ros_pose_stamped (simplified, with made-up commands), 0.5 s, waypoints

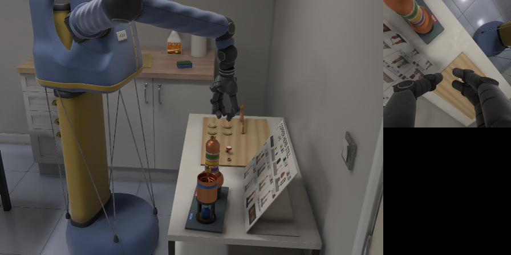R 720 -270 280, 0 8 -100, -83 56 4, 20, tips 0 -21 175, 15 21 178, -15 22 177. Base. Camera 1086 -1845 994, -28 86 -43, 95 32 2
pose: {position: {x: 0.7202, y: -0.2698, z: 0.2804}, orientation: {x: -0.470, y: 0.882, z: 0.035, w: 0.020}}
gripper: {position: 0.0200}
thumb: {thumb_x: 0.0000, thumb_y: -0.0210, thumb_z: 0.1753}
index: {index_x: 0.0152, index_y: 0.0211, index_z: 0.1776}
middle: {middle_x: -0.0152, middle_y: 0.0220, middle_z: 0.1769}
base: {forward: 0.0000, left: 0.0000, turn_left: 0.000}

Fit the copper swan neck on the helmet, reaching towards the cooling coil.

pose: {position: {x: 0.7153, y: -0.0787, z: 0.2162}, orientation: {x: -0.640, y: 0.763, z: 0.077, w: 0.056}}
gripper: {position: 0.0240}
thumb: {thumb_x: 0.0000, thumb_y: -0.0237, thumb_z: 0.1766}
index: {index_x: 0.0152, index_y: 0.0229, index_z: 0.1780}
middle: {middle_x: -0.0152, middle_y: 0.0227, middle_z: 0.1777}
base: {forward: 0.0000, left: 0.0001, turn_left: 0.000}
